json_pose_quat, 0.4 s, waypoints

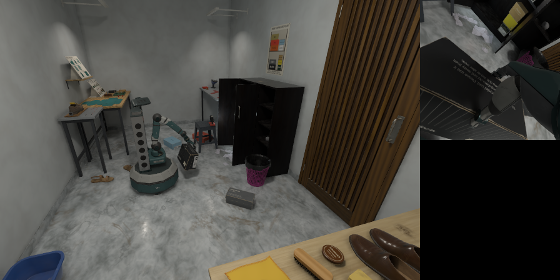R 460 0 380, -17 1 -99, 98 -4 -17, 96, tips 15 -16 122, 21 109 123, 4 108 125. Base. Camera -63 -2093 1460, 32 85 -41, 94 -35 0
{"arm": {"position": [0.460, 0.000, 0.380], "rotation": [0.061, -0.719, -0.690, 0.058], "gripper": 0.096, "thumb": [0.015, -0.016, 0.122], "index": [0.021, 0.109, 0.123], "middle": [0.004, 0.108, 0.125]}, "base": [0.000, 0.000, 0.000]}

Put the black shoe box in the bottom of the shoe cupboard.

{"arm": {"position": [0.460, -0.001, 0.380], "rotation": [0.062, -0.719, -0.690, 0.059], "gripper": 0.094, "thumb": [0.014, 0.017, 0.125], "index": [0.020, 0.079, 0.130], "middle": [0.005, 0.086, 0.126]}, "base": [0.021, 0.003, 0.258]}
